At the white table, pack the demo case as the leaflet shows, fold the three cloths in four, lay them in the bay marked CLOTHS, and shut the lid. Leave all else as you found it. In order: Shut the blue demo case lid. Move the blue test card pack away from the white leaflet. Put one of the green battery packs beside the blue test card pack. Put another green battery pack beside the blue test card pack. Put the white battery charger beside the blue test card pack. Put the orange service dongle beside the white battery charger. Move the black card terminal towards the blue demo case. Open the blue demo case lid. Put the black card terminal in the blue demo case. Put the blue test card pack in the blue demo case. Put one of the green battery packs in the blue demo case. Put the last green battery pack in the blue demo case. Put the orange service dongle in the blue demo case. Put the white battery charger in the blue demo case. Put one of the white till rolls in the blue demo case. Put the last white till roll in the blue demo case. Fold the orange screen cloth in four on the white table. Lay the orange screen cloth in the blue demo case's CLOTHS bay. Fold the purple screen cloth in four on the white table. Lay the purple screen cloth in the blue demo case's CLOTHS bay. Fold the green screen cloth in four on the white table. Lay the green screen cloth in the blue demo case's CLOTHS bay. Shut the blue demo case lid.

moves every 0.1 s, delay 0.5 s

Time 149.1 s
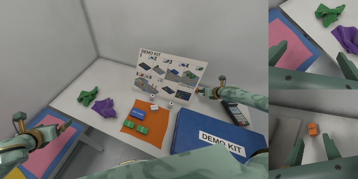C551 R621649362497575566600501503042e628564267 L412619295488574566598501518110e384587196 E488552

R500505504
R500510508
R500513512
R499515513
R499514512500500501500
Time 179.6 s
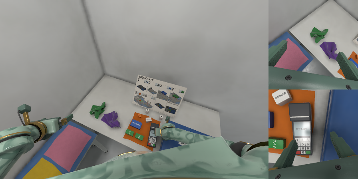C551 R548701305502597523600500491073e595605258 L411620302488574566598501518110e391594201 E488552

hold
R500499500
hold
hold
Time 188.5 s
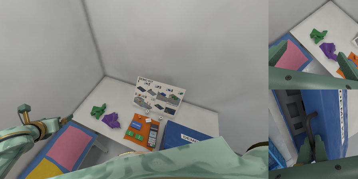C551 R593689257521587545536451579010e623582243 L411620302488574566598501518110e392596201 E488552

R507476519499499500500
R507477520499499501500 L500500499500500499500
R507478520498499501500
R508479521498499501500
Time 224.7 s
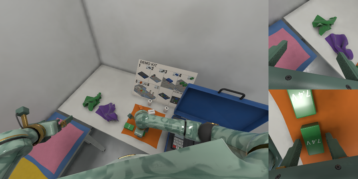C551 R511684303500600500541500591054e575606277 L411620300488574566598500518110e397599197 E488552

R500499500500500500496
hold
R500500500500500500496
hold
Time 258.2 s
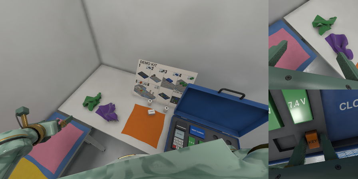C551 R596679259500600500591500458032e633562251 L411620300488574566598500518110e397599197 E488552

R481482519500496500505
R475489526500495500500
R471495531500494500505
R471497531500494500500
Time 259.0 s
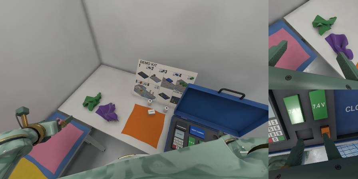C551 R588665268500600500593500463041e634555256 L411620300488574566598500518110e397599197 E488552

R470497532500494500505e480528517
R470497532500494500500
R471497532500494500504
R471498532501493500500
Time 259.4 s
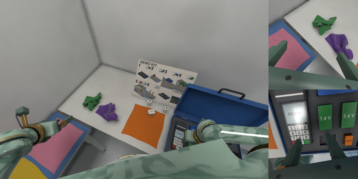C551 R575664282500600500596500472051e630568257 L411620300488574566598500518110e397599197 E488552

R471499533501493500500
R474501534500493500500
R475503535500493500500
R476504536500493500500
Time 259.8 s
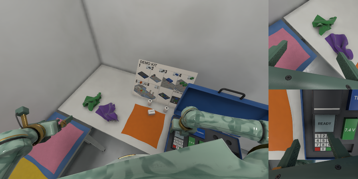C551 R563662295500600500598500480061e621581264 L411620300488574566598500518110e397599197 E488552

R476505536500492500500
R476506536501492500500
R478507534501493500500
R483512527501494500500
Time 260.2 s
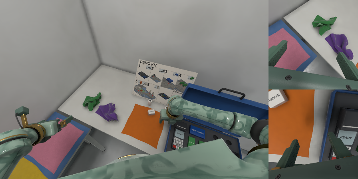C551 R549662312500600500600500493065e608590273 L411620300488574566598500518110e397599197 E488552

R488516520501495500500
R494516510
R498513503
R500508500
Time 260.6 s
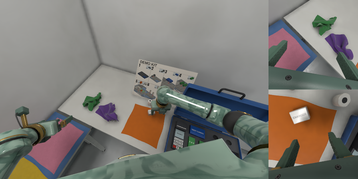C551 R538665328500600499600500505065e594595284 L411620300488574566598500518110e397599197 E488552

hold
hold
hold
R500503499
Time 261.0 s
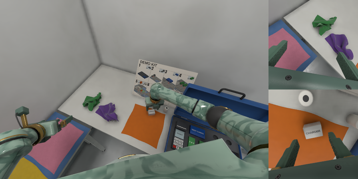C551 R533671337501600500599500512065e583596289 L411620300488574566598500518110e397599197 E488552

R501507499
R501513499
R500517499
R500516499
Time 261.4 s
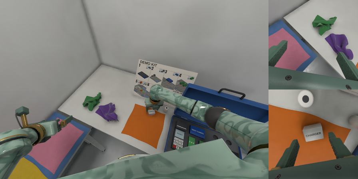C551 R532673338500600500599500512065e582597289 L411620300488574566598500518110e397599197 E488552

R501513499
R501509500
R500505500
hold
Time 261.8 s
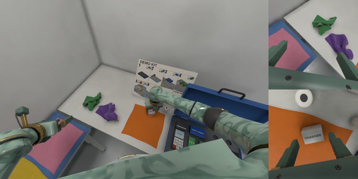C551 R533677337500600500599500512065e581598288 L411620300488574566598500518110e397599197 E488552

hold
hold
R500499500500501500496
hold
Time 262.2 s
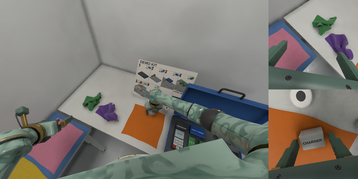C551 R533683337500600500599500512065e578599288 L411620300488574566598500518110e397599197 E488552

R500500500500500500496
hold
R500500499500500500496
hold
R500499500500500500496
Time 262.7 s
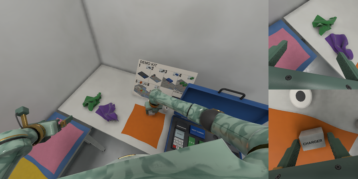C551 R533683337500600500599500511061e578599288 L411620300488574566598500518110e397599197 E488552

hold
R500500500500500500496
hold
hold
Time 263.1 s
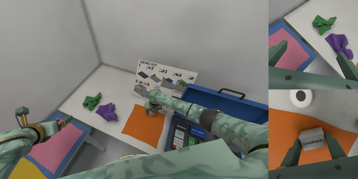C551 R533683337500600500599500511053e578599288 L411620300488574566598500518110e397599197 E488552

hold
R500500500500500500496
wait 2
R500494499
R500486499
R501475499
R502468496
R506470488499502500500
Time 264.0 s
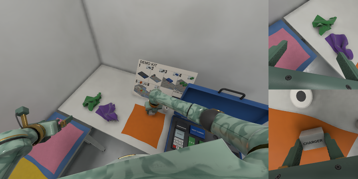C551 R533683337500600500599500511047e578599288 L411620300488574566598500518110e397599197 E488552

R511476479499505500500
R516484470500506500500
R519491464500507500500
R520493461500508500500
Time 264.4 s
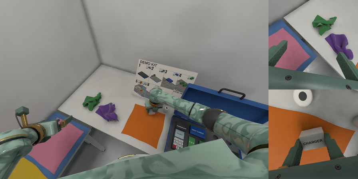C551 R533677337500600501599500511047e581598288 L411620300488574566598500518110e397599197 E488552

R521493462499508500500
R522495462499507500500
R524497463500507500500
R526499464500508500500
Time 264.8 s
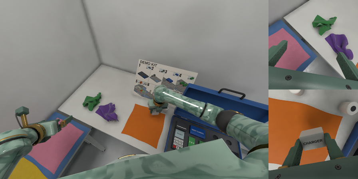C551 R537666328500600501600500505047e592596283 L411620300488574566598500518110e397599197 E488552

R526500465499508500500
R526501466499508500500
R527501466500507500500
R528501466500507500500
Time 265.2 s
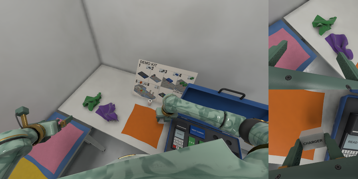C551 R546663311500600500600500494047e606592273 L411620300488574566598500518110e397599197 E488552

R527501466500508500500
R527501466500508500500
R527501465499507500500
R526504467499507500500
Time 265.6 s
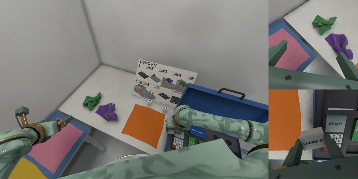C551 R558663296500600500598500481047e618584263 L411620300488574566598500518110e397599197 E488552

R524508471500507500500
R518512477500506500500
R512515484500504500500
R506515492
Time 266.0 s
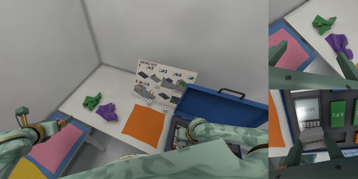C551 R568663282500600501596500471047e628572256 L411620300488574566598500518110e397599197 E488552

R502513498
R500509500
R500505500
R500503500
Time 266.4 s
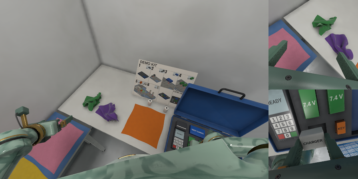C551 R580667267500600500592500460047e632564253 L411620300488574566598500518110e397599197 E488552

hold
hold
hold
R500500500500501500500
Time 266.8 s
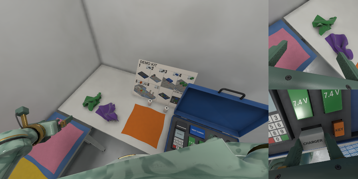C551 R581673265500600500591500459047e631567251 L411620300488574566598500518110e397599197 E488552

R500500501
R500501501
hold
R500501500
R500502500
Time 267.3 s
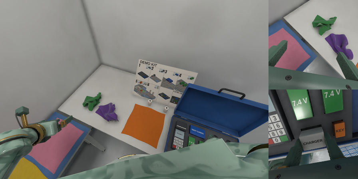C551 R581674265500600500591500459047e631567250 L411620300488574566598500518110e397599197 E488552

R500503500
R500504500
R500505500
R500504500
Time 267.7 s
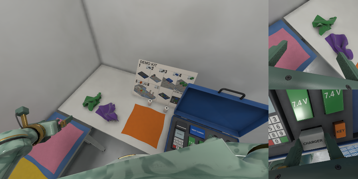C551 R581674265500600500591500458047e631568250 L411620300488574566598500518110e397599197 E488552

R500504500
R500504500
hold
R500501499
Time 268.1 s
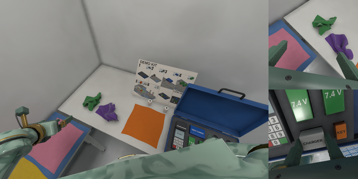C551 R581676265500600500591500458047e630569250 L411620300488574566598500518110e397599197 E488552

hold
R500500500
hold
hold
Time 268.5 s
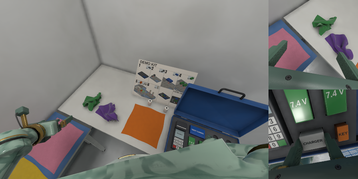C551 R581678266500600500591500458047e629571250 L411620300488574566598500518110e397599197 E488552

R500500500500500500510
R500500500500500500509
hold
hold
hold
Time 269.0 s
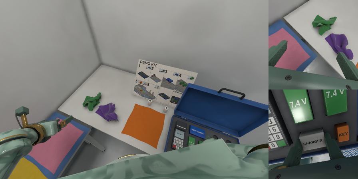C551 R581678265500600500591500458047e629571249 L411620300488574566598500518110e397599197 E488552

hold
R500493500
R500486500
R499477500
R498470503
R493471511502501499500
R488478519504501498497
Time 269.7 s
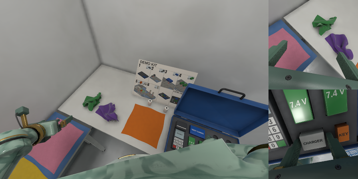C551 R581678266500600500591500458056e629571249 L411620300488574566598500518110e397599197 E488552

R483486528505501498500
R479492535505502498500
R477495537506502497500
R477496537506501497496e483531507
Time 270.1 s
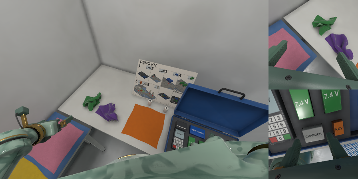C551 R581669266500600500591500458056e632564252 L411620300488574566598500518110e397599197 E488552

R477495537506501497500e481530510
R477495538507502497500e478530510
R478497538507502497500
R481498538507502497500
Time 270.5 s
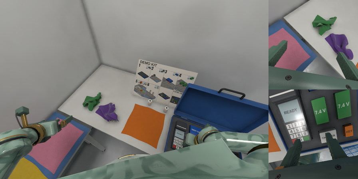C551 R574662278503600507590500456053e630568254 L411620300488574566598500518110e397599197 E488552

R486501540508502496500
R491504542508502496500
R495507542508503496500
R498509542509503495500
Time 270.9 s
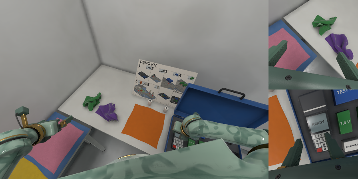C551 R564660295508598516589500454049e622582257 L411620300488574566598500518110e397599197 E488552

R498509540509503495500e480510515
R498507537508502496500
R499505527506501497500
R500503516504501498500
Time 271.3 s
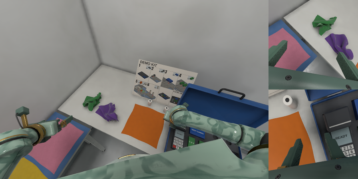C551 R558661310514596525588500452049e611593263 L411620300488574566598500518110e397599197 E488552

R500501507
R500500502501500500500
hold
hold
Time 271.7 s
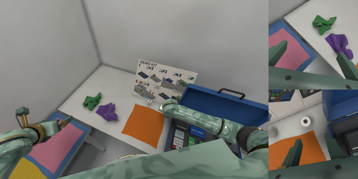C551 R557665331523590536585499447049e601598270 L411620300488574566598500518110e397599197 E488552

R501503501
R502507503
R504513506
R506518508
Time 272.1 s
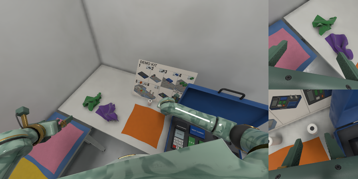C551 R556666336525588539585500447049e599599272 L411620300488574566598500518110e397599197 E488552

R506520509
R505519508
R504515507
R504512505
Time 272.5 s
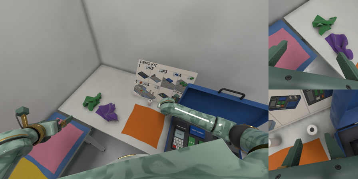C551 R557667336525588539585500447049e598599272 L411620300488574566598500518110e397599197 E488552

R502508503
R501504502
R501502501
hold
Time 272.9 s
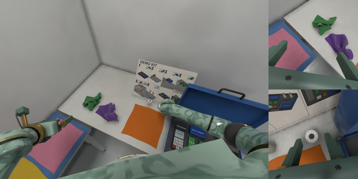C551 R560677340525588539584500446049e596600273 L411620300488574566598500518110e397599197 E488552

hold
hold
R500499499500500500496
hold
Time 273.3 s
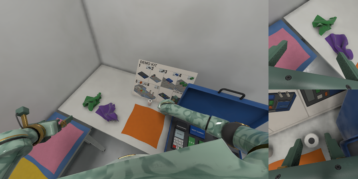C551 R561680342525588539585500447049e594600274 L411620300488574566598500518110e397599197 E488552

R500500500500500500496
hold
R500499500500500500496
hold
R500500500500500500496
hold
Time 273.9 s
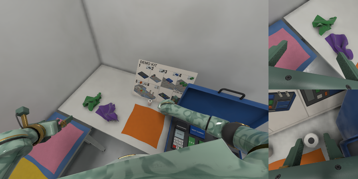C551 R561680342525588539585500447045e594600274 L411620300488574566598500518110e397599197 E488552

R500500500500500500496
hold
R500499500500500500496
hold
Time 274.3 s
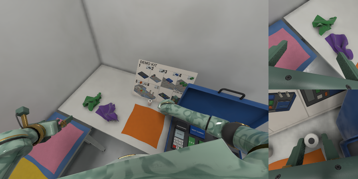C551 R561680342525588539585500447037e594600274 L411620300488574566598500518110e397599197 E488552

R501500500500500500496
hold
hold
hold
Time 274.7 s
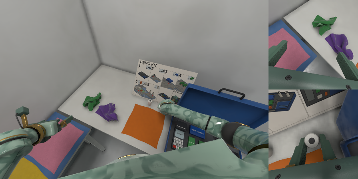C551 R561680342525588539585500447029e594600274 L411620300488574566598500518110e397599197 E488552

R499499499
Re494510487
R500500500e487517477
Re483517476
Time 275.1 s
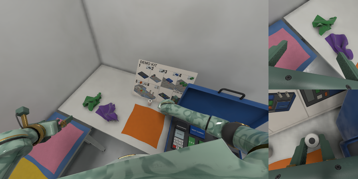C551 R561680342525588539585500447027e594600274 L411620300488574566598500518110e397599197 E488552

Re481516477
Re478515477
Re476514478
R500500499e474512480
Re472511482
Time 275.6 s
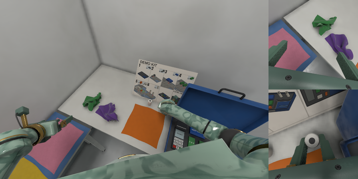C551 R561680342525589539585500447027e591604269 L411620300488574566598500518110e397599197 E488552

Re469509484
Re468507486
R500500500e467505489
Re465503490
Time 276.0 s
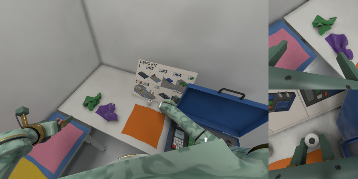C551 R561680342525589539585500447027e581611260 L411620300488574566598500518110e397599197 E488552

R499497499e472501493
R499492498e485500494
R498482495e493501492
R496473490
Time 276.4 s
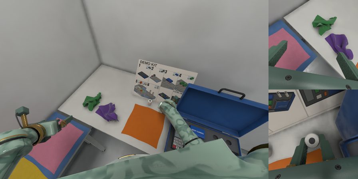C551 R561680342525588540585500447027e568615253 L411620300488574566598500518110e397599197 E488552

R496469484
R495469477e498500477
R497473473e506499474
R503479471e506498473
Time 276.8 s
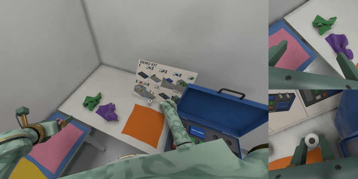C551 R561678341525588540585500447027e557616249 L411620300488574566598500518110e397599197 E488552

R512485471e507497471
R521490471e510495471
R528494472e512494471
R532497472
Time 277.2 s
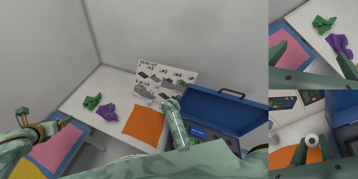C551 R559664333525588540585500447027e555616241 L411620300488574566598500518110e398599197 E488552

R533497473
R533497474
R533498476
R535500478
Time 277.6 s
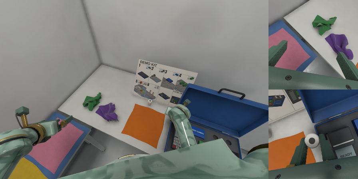C551 R565658320525588540585501447027e558614228 L411620300488574566598500518110e397599197 E488552

R537501481
R539502483e530484484
R539502485
R540502485
